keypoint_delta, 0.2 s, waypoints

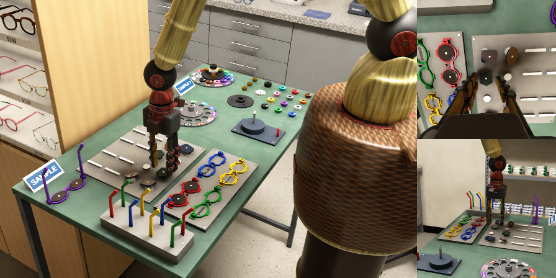R -105 717 940, 0 100 0, -87 0 50, 47. Base. Camera 754, 2 55 83, 100 -3 0

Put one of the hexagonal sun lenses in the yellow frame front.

R501511500485500509513500493 B500500500
